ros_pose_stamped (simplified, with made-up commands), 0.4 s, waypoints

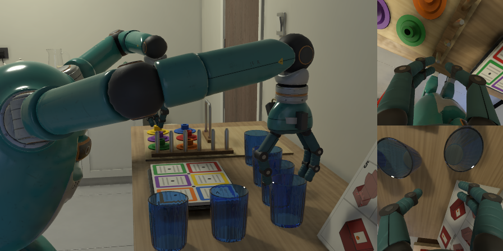R 586 -388 138, -1 3 -100, 97 25 0, 70, tips 0 -44 145, 12 43 146, -12 43 146. L 372 213 120, 1 0 -100, 42 -91 1, 18, tips 0 18 146, 12 -17 147, -12 -17 147. Base. Camera 294 -1209 436, 12 97 -22, 99 -13 -1
right_pose: {position: {x: 0.5863, y: -0.3884, z: 0.1385}, orientation: {x: -0.611, y: -0.792, z: -0.008, w: 0.012}}
right_gripper: {position: 0.0699}
right_thumb: {thumb_x: 0.0000, thumb_y: -0.0442, thumb_z: 0.1450}
right_index: {index_x: 0.0115, index_y: 0.0430, index_z: 0.1462}
right_middle: {middle_x: -0.0115, middle_y: 0.0426, middle_z: 0.1464}
left_pose: {position: {x: 0.3715, y: 0.2134, z: 0.1204}, orientation: {x: 0.976, y: 0.216, z: 0.004, w: 0.002}}
left_gripper: {position: 0.0185}
left_thumb: {thumb_x: 0.0000, thumb_y: 0.0183, thumb_z: 0.1455}
left_index: {index_x: 0.0115, index_y: -0.0173, index_z: 0.1466}
left_middle: {middle_x: -0.0115, middle_y: -0.0173, middle_z: 0.1469}
base: {forward: 0.0000, left: 0.0000, turn_left: 0.000}

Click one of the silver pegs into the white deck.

right_pose: {position: {x: 0.5863, y: -0.3883, z: 0.1385}, orientation: {x: -0.611, y: -0.792, z: -0.008, w: 0.012}}
right_thumb: {thumb_x: 0.0000, thumb_y: -0.0439, thumb_z: 0.1450}
right_index: {index_x: 0.0115, index_y: 0.0434, index_z: 0.1462}
right_middle: {middle_x: -0.0115, middle_y: 0.0431, middle_z: 0.1471}
left_pose: {position: {x: 0.3693, y: 0.2135, z: 0.1067}, orientation: {x: 0.976, y: 0.216, z: 0.003, w: 0.002}}
left_gripper: {position: 0.0186}
left_thumb: {thumb_x: 0.0000, thumb_y: 0.0186, thumb_z: 0.1456}
left_index: {index_x: 0.0115, index_y: -0.0172, index_z: 0.1468}
left_middle: {middle_x: -0.0115, middle_y: -0.0176, middle_z: 0.1470}
base: {forward: 0.0000, left: 0.0003, turn_left: 0.000}
